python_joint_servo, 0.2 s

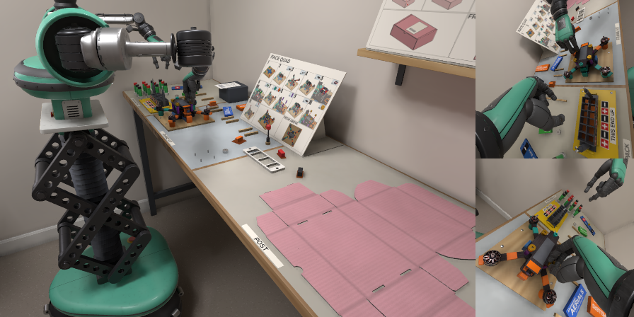R joints 94 25 -103 94 113 -46 -41, 423 74 91, 1 1 -100, -15 99 0, 0, tips 16 41 123, 25 56 126, 5 48 122, -10 40 60, -21 40 55. L joints 71 102 -67 118 117 -58 -41, 384 353 185, 0 0 -100, -64 77 0, 21, tips 15 -22 125, 15 -72 125, 6 -44 75, -10 -40 66, -21 -39 60. Torso joints 293. Base. Camera 3 -1163 494, 40 79 -47, 89 -46 -1
right.servo_j([1.645, 0.429, -1.789, 1.634, 1.965, -0.807, -0.718])
right.gripper.move(0.000)
right.move_thumb(0.016, 0.041, 0.123)
right.move_index(0.025, 0.056, 0.126)
right.move_middle(0.005, 0.048, 0.122)
right.move_ring(-0.010, 0.040, 0.060)
right.move_little(-0.021, 0.040, 0.055)
left.servo_j([1.243, 1.776, -1.169, 2.060, 2.048, -1.010, -0.708])
left.gripper.move(0.021)
left.move_thumb(0.015, -0.022, 0.125)
left.move_index(0.015, -0.072, 0.125)
left.move_middle(0.006, -0.044, 0.075)
left.move_ring(-0.010, -0.040, 0.066)
left.move_little(-0.021, -0.039, 0.060)
torso.move(0.293)
base.move(0.000, 0.000, 0.000)

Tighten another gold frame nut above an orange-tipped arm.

right.servo_j([1.643, 0.423, -1.792, 1.633, 1.965, -0.805, -0.715])
right.move_thumb(0.016, 0.045, 0.122)
right.move_index(0.023, 0.051, 0.124)
right.move_middle(0.006, 0.051, 0.123)
right.move_ring(-0.010, 0.041, 0.058)
right.move_little(-0.021, 0.040, 0.053)
left.servo_j([1.244, 1.777, -1.169, 2.059, 2.050, -1.010, -0.710])
left.move_thumb(0.016, -0.022, 0.125)
left.move_middle(0.005, -0.044, 0.075)
left.move_ring(-0.010, -0.040, 0.067)
